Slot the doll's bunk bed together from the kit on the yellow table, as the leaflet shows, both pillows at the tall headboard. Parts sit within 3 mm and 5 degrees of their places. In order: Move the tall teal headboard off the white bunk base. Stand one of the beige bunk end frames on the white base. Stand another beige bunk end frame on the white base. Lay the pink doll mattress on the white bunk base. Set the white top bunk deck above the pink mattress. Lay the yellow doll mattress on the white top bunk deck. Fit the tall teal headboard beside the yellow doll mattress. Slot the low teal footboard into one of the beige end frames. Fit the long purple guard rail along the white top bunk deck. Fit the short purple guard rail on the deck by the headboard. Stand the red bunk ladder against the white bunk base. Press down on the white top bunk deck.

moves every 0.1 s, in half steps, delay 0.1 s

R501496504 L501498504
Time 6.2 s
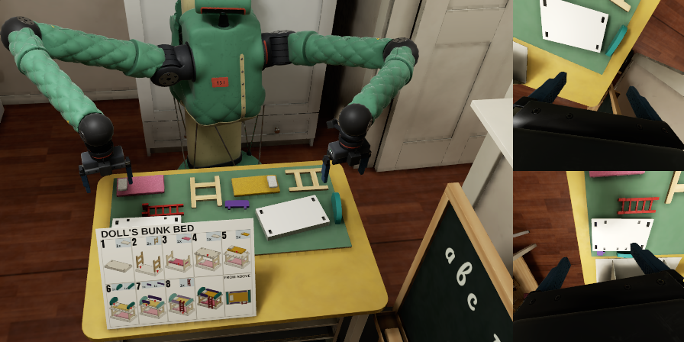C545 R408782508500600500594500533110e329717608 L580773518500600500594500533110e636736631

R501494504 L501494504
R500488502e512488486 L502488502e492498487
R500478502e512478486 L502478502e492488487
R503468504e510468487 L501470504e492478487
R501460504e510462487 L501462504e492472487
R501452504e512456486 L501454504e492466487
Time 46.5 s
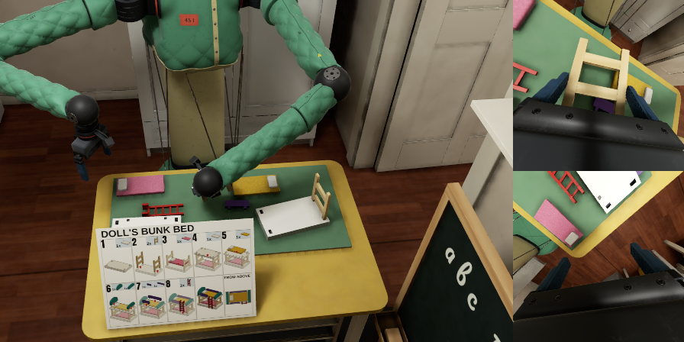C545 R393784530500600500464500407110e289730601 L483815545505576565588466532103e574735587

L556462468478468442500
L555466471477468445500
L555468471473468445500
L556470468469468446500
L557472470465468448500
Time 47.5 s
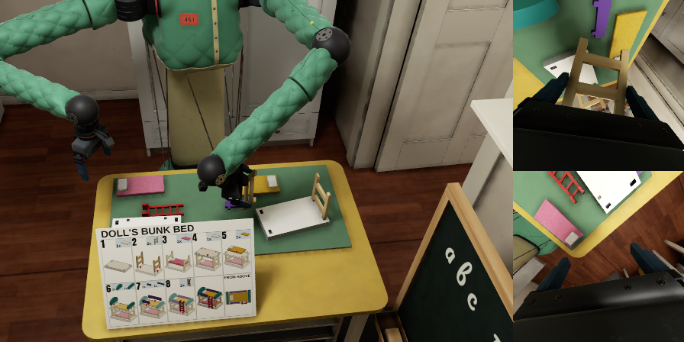C545 R393784530500600500464500407110e289730601 L512801527551577539496456590103e567700584

L549502473455474466500e475492491
L544512478460478469500
L530524486473486479500
L515528494487492492500
L506520499496498497500
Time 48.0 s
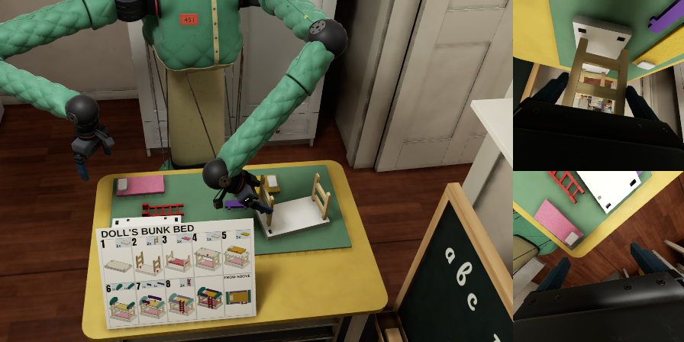C545 R393784530500600500464500407110e289730601 L524803520566571525468497595103e563696584

hold
hold
hold
hold
hold
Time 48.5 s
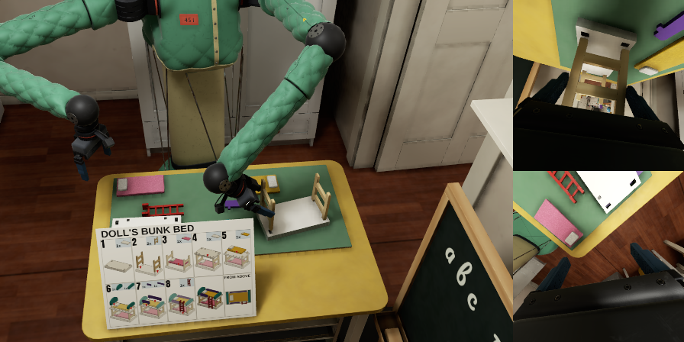C545 R393784530500600500464500407110e289730601 L525806520567570524467499594103e563697583

hold
L502500502498500502500
L503504504
L503506504496500503500
L503506504
L503506504
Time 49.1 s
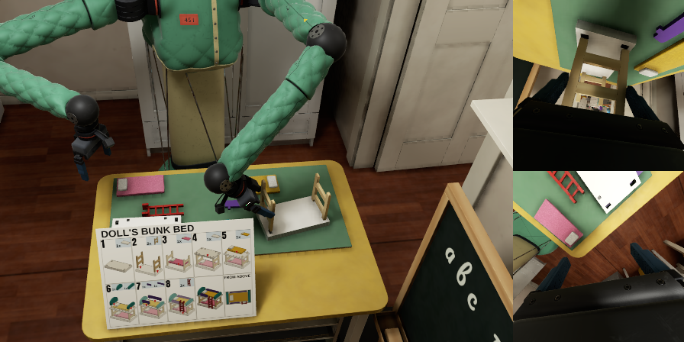C545 R393784530500600500464500407110e289730601 L525808520566571523467500594103e564698583

L501508504
L500508502
L502508502
L502508502
L500508502
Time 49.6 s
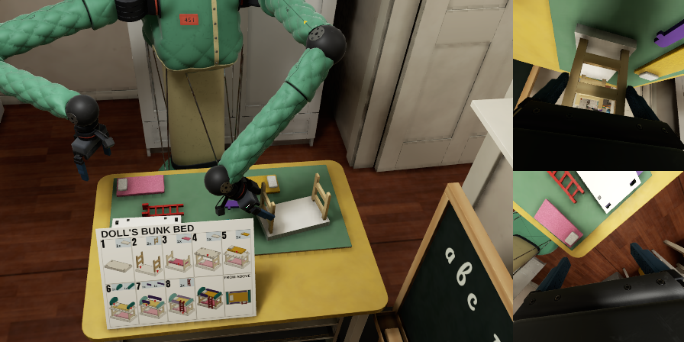C545 R393784530500600500464500407110e289730601 L525810520566572523467501594103e563700583

L500508502
L501508504
L501508504
L500508502
L500504502
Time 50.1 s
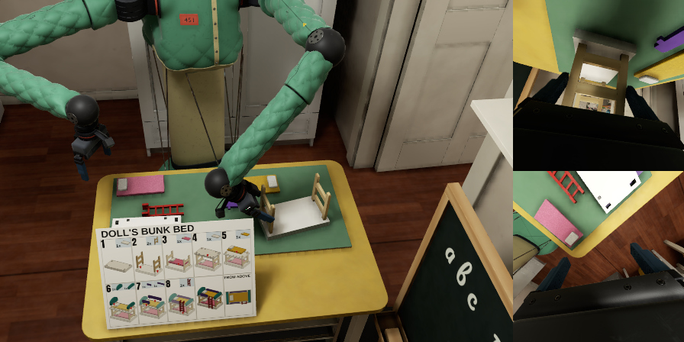C545 R393784530500600500464500407110e289730601 L525813520566572523467501594103e563702583

hold
hold
L503500504500500502510
hold
hold
L500498502
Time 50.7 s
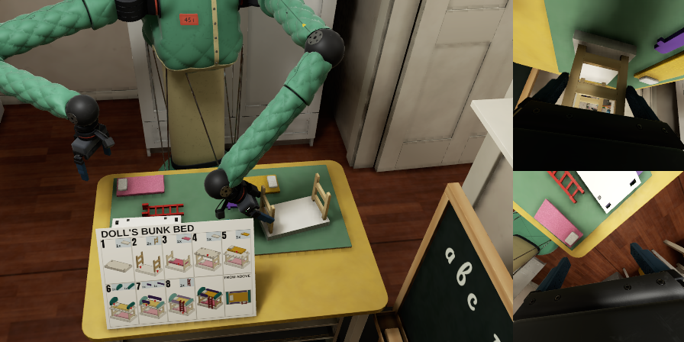C545 R393784530500600500464500407110e289730601 L525814520566572523467501594110e563702582

hold
hold
hold
hold
L492478499
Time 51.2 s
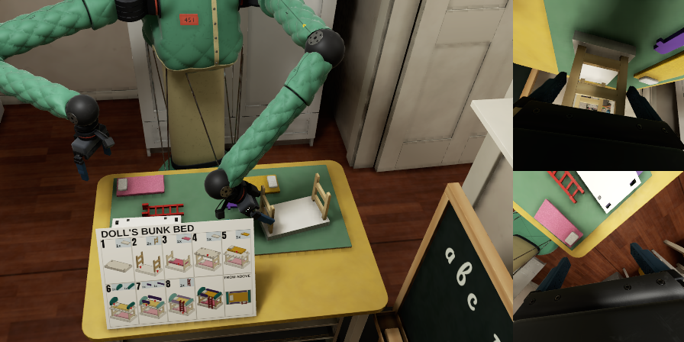C545 R393784530500600500464500407110e289730601 L525814520566572523467500594110e563702582

L479456497
L457436498498500502500
L438432502499500506500
L414450517498502512500
L396474536497504521496e471494492
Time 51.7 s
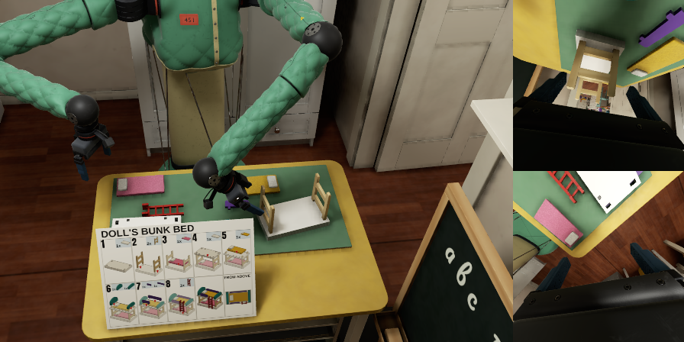C545 R393784530500600500464500407110e288730601 L511801520562575521468500595110e559695582

L387492547495504525500e475506491
L385498549493504525500
L384508552493504527500
L385510549495506527500
L384516552495506527500
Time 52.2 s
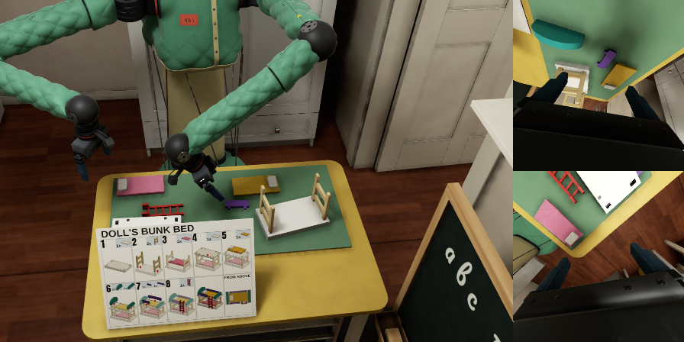C545 R393784530500600500464500407110e289730601 L483801531546587515472498596106e556695581

L384518554493504527500
L386522555493504527500
L388524553493506527500e466538486
L388528553493506527500
L388530555492506527500
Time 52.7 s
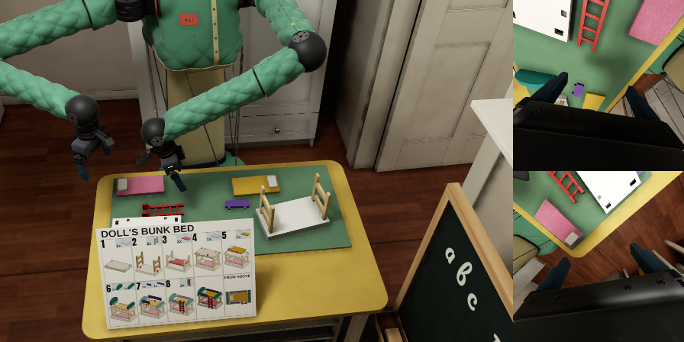C545 R393784530500600500464500407110e289730601 L452807545525597508478497597106e550702578

L392536553491506525500
L396540550491506525500
L411546544493506523500
L430548535494504519500
L459544524
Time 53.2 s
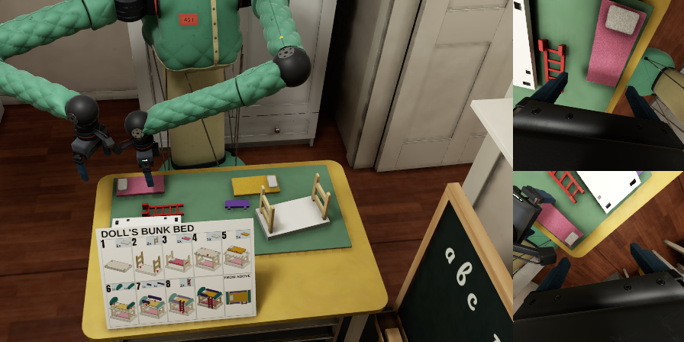C545 R393784530500600500464500407110e289730601 L425818557504600501483499599106e540714576

L481538513499500504500
L497520504
hold
hold
hold
hold
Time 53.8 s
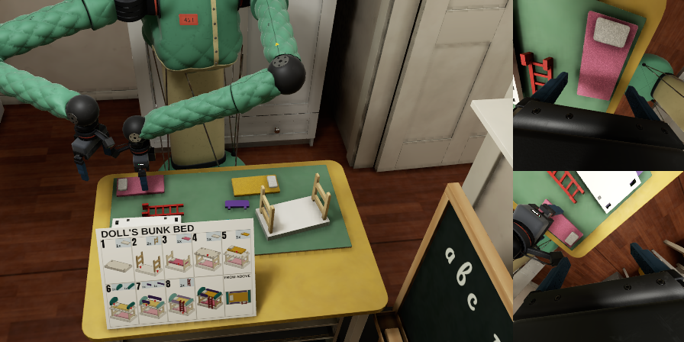C545 R393784530500600500464500407110e289730601 L421825559501600500483500599106e536721575

L501522504500502502500
L501546504
L501552504e486538500
L502538502
L503522504
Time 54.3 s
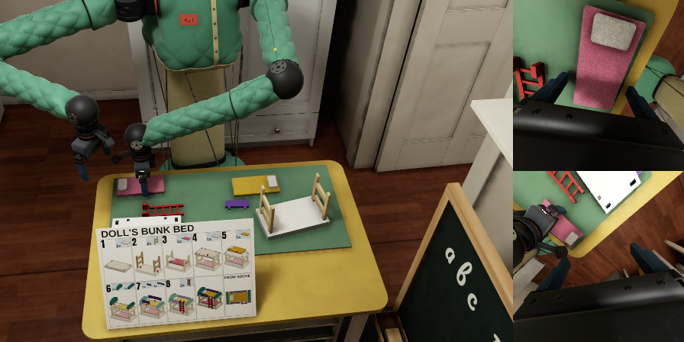C545 R393784530500600500464500407110e289730601 L421834560500600501484499599106e535725575

hold
hold
L502496502498500500466
hold
hold
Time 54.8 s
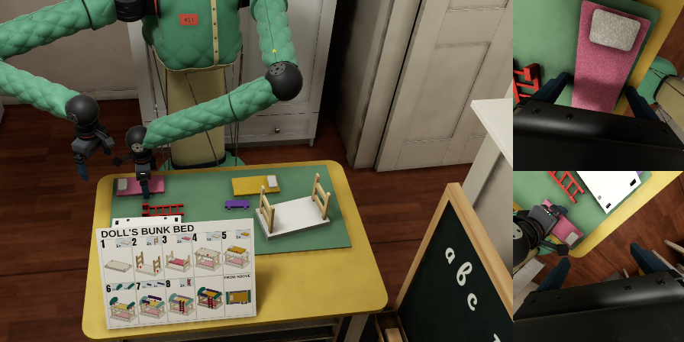C545 R393784530500600500464500407110e289730601 L421836560500600500484500599103e535727575

L500498502
hold
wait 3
L500474502
L506448501
L530426496
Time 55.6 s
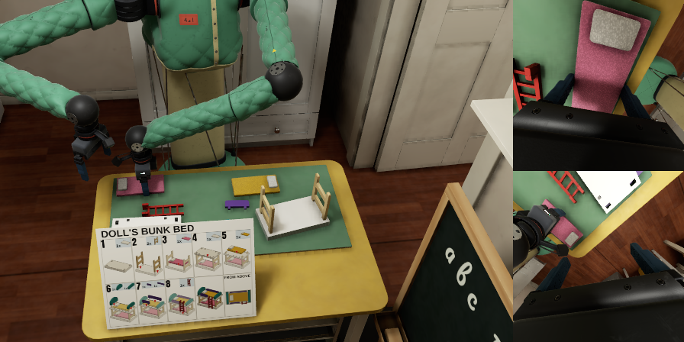C545 R393784530500600500464500407110e289730601 L421834560500600500484500599083e535726575

L559422490500498502500
L588424482500496502500
L606434478500496500500
L612444477502496500500e592460528
L616448475502494500500
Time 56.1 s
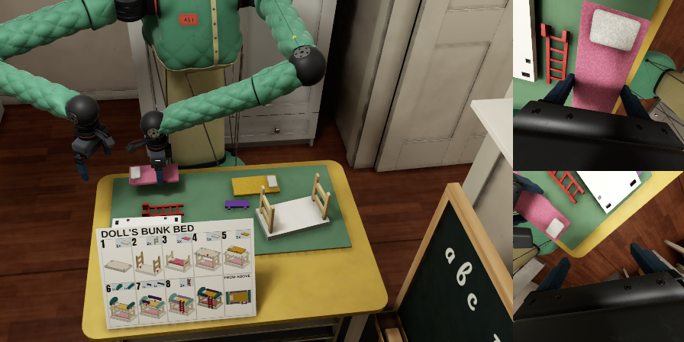C545 R393784530500600500464500407110e289730601 L438816556499600499483500598083e554713579

L616456477
L618458476500496498500
L622458476500494498500
L622460476500494500500
L620464476500496500500e577484548
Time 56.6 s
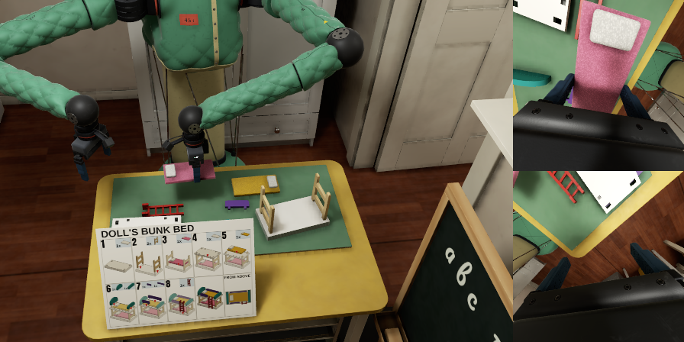C545 R393784530500600500464500407110e289730601 L469804549499600500478500598083e581704590

L620466474500496500500e571484549
L622466474500494500500e569490551
L624470476e568496554
L626472473500496498500e561496552
L624474474500494498500e555500549
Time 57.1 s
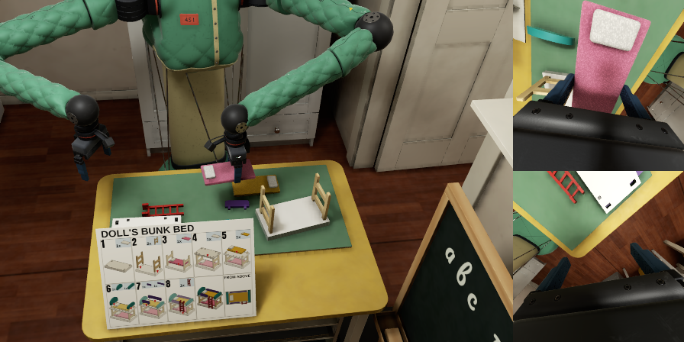C545 R393784530500600500464500407110e289730601 L501796541499600500474500597083e603699606

L620476476500494500500e551504548
L624480476500496500500e547502548
L626486475500496500500
L624494474500494500500
L606520478
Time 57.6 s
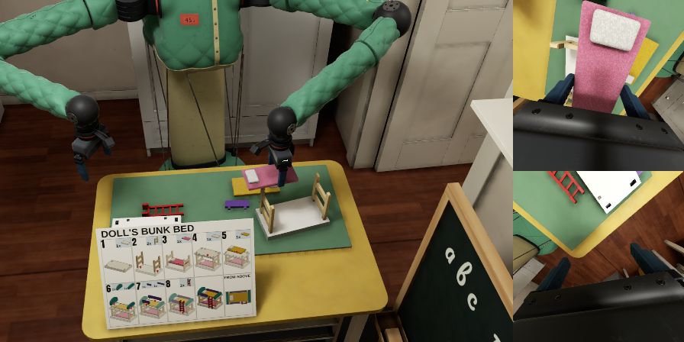C545 R393784530500600500464500407110e288730601 L535791534499600500470499595083e619698622

L586552483500496498500
L547588492e496548486
L516610498e484554472
L500616502e482562470
L499598504e482556474
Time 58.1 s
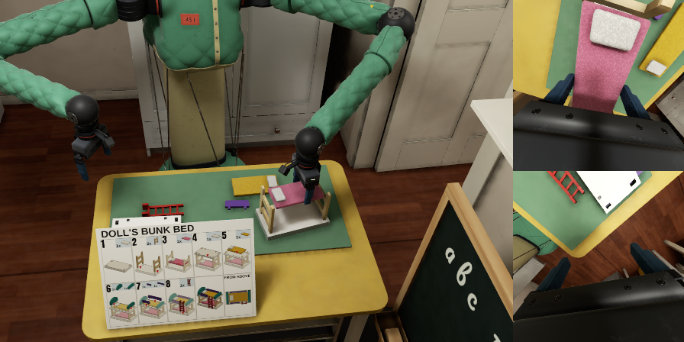C545 R393784530500600500464500407110e288730602 L553808529499600501467499594083e623707625

L501576506
L503546504498500500500
L500522502
hold
hold
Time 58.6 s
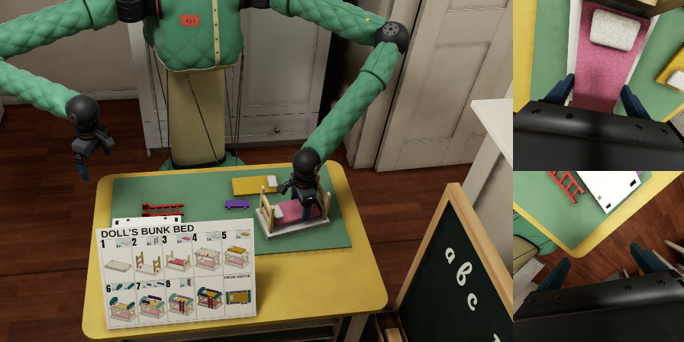C545 R393784530500600500464500407110e288731601 L553827529499600500467500594083e621716622

hold
hold
hold
L502500502
L500504502
L498506502
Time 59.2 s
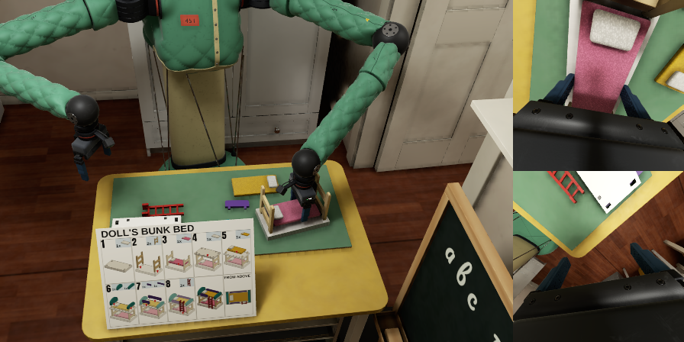C545 R393784530500600500464500407110e288731601 L553827529499600500467500594083e621717622

L500508502
L500508502
L500508502
L500506502
hold
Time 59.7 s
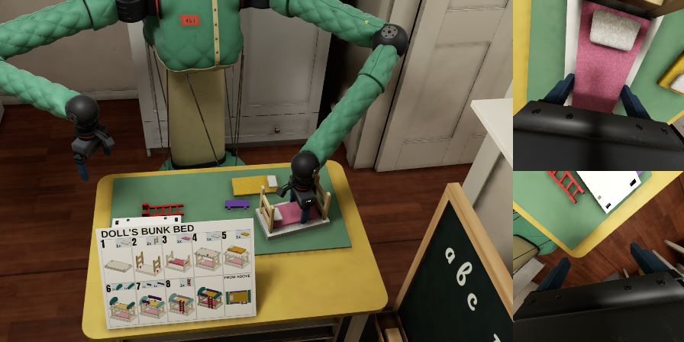C545 R393784530500600500464500407110e288731601 L552830529499600500467500594083e621718621

hold
hold
L502498502500500498511
hold
hold
hold
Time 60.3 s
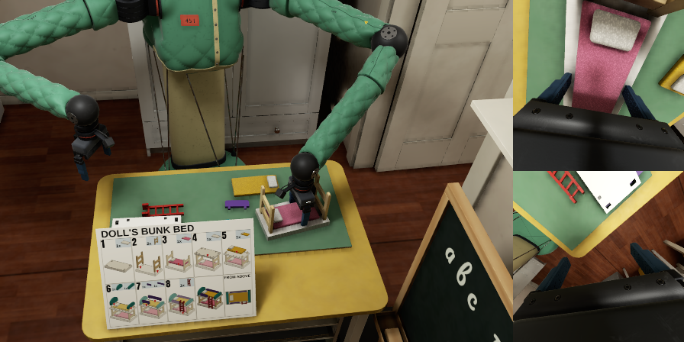C545 R393784530500600500464500407110e288731601 L552830529500600500467500594094e620718621

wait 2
R504504497500502500460 L500474502
R507512491500504498460 L500448502
R510518485499508496460 L500420502e503466504
R512522480501514494460 L501400504e503454506
R513524478501518490474 L502384502e503452508
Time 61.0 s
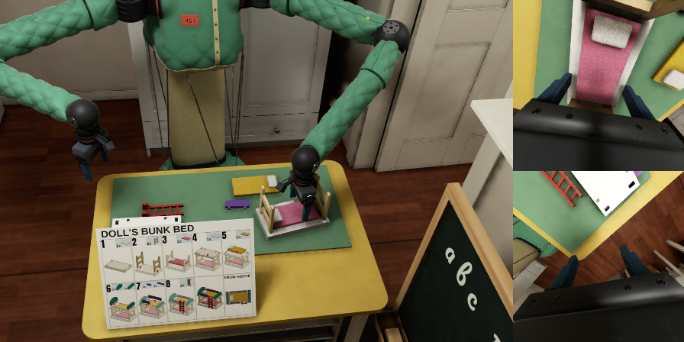C545 R394787528501600500461501408069e289731600 L552821529500600500467500594094e622714623

R513528474502524488500 L500378502502502502500e501452508
R512524472504528485500 L492376499500506502500e499452506
R515526474504530485500 L477390497501512504500e492460497
R515524474504532485500 L438430490499532510500
R515524474506532485500 L400472479496552515460
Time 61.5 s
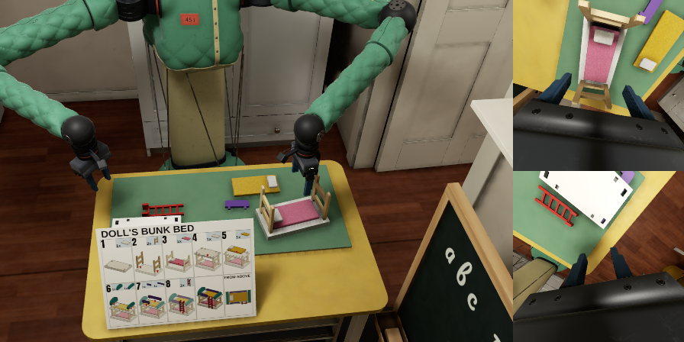C545 R397795520513599502442509419043e291735599 L550790529499600500471500596094e623699627

R513526476508530485500 L381502473494562517460
R513524476508532483500 L378516474490564519460e449542436
R513522478508530485500 L382522475488562520460e447546438
R514520480510530485500 L384526477486560520472e446558439
R514520480510530485500 L380528477485562520500e442562439
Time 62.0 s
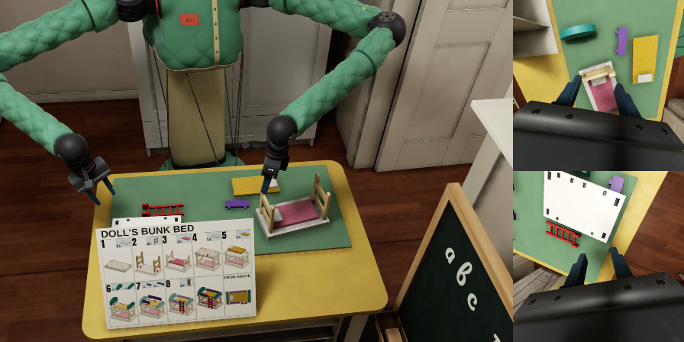C545 R401802513528596504424524440043e293739597 L520790522483599499525505597054e613705614

R512524480510530487500 L384532477480560519500
R512528480512530486500 L382538475478558517500
R513526478514530484500 L384540475478556517500
R512528480514528486500 L386542477476556517500
R510530483514526486500 L388546476474556518500e428576455
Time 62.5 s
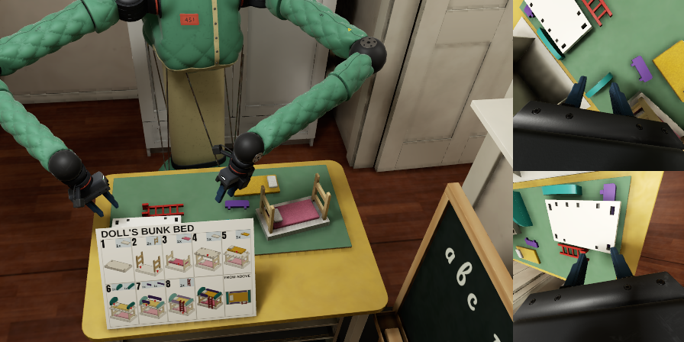C545 R404810507542591505415541467043e294743596 L488799515466594497569527567044e598721601

R510530487513522488500 L392550478472552516500e426574459
R509530489511520490500 L394554480472550516500e423582464
R507528493507512493500 L413556483476542513500
R505526495503508496500 L429556485479532511500
R504520499 L459550491485518506500
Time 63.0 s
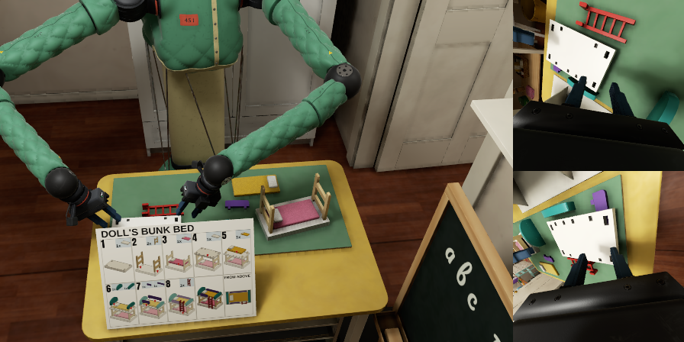C545 R406819502552585506416552489043e297748595 L459813508451587496585549520044e581739592

R500510502 L484536498492508503500
R501504504500500500500 L498518502
hold
hold
hold
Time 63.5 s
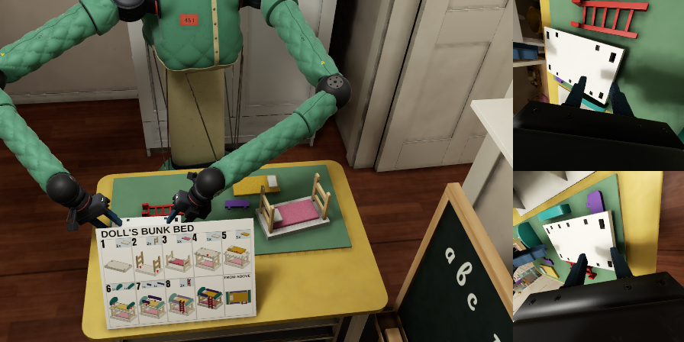C545 R406822502553585506416553491043e297749595 L453822507448585495585552509044e576747591

hold
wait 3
R504496501
hold
hold
hold
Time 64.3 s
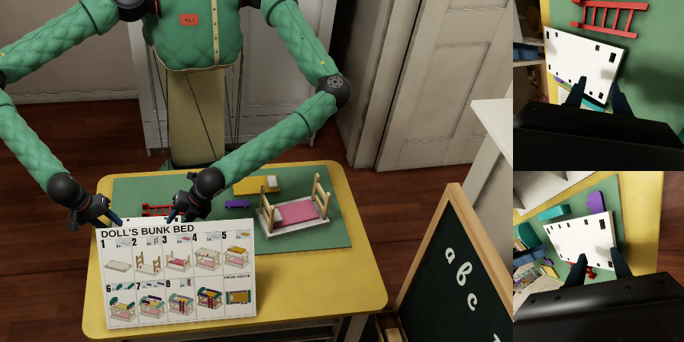C545 R406823502553585506416553491043e297749595 L453822507448585495585552509044e576747591

R498518500 L504520503
R496540501 L505542505498500502500
R506546501 L496546503
R514534500 L488536500
R512518502 L490518501
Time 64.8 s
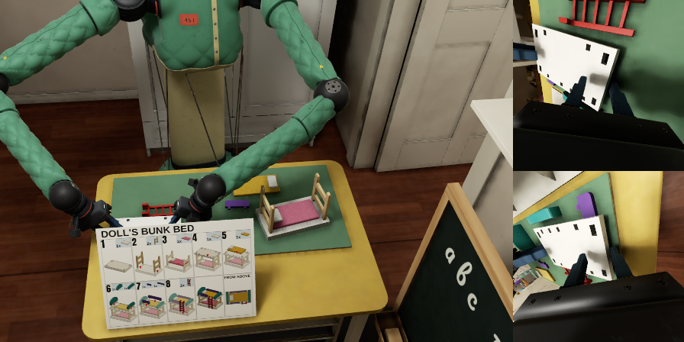C545 R407831502553585506416553491043e299752594 L453830507447585494584553508044e575752591

L497504504
hold
hold
R502496502500500502489 L502496502500498500489
hold
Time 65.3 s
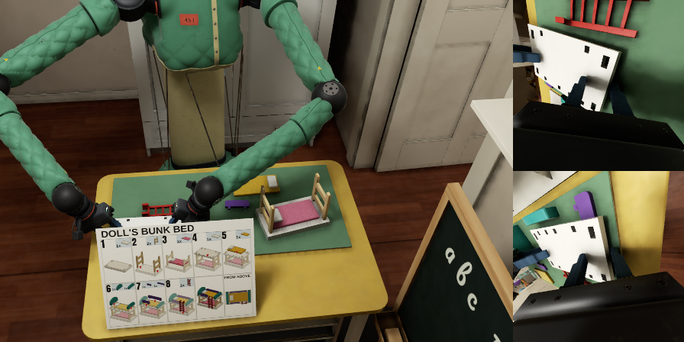C545 R408832502553585506416553491043e300754593 L452832507447585494584553509044e574753591

R500496502500500500500
R503496504
hold
R504496503 L496496503
R506496503500500500507 L496496501500500500505
hold
